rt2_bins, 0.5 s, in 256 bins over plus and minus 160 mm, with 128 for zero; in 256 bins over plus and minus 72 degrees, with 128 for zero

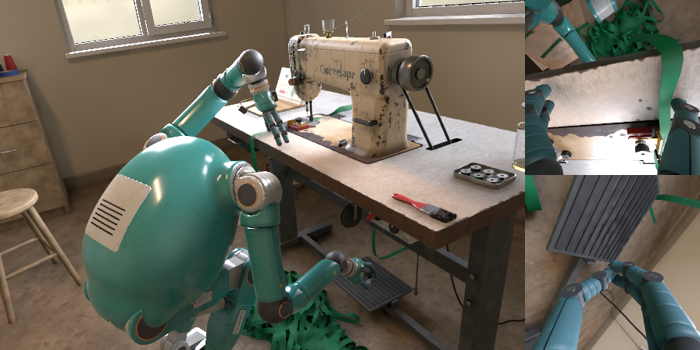R 558 -360 193, 72 -17 -67, 68 35 64, 0, tips 0 -4 145, 12 4 147, -12 6 146. L 362 -137 770, 15 -17 -97, 58 81 -5, 126, tips 0 89 137, 12 -88 138, -12 -88 138. Base. Camera -509 -930 1150, 65 65 -40, 67 -73 -11

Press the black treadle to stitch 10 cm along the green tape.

0 235 110 95 148 126 109 255 128 127 128 128 129 128 128 128 128 128 128 128 128 128 128 0 128 128 128 128 128 128 128 128 128 128 128 128
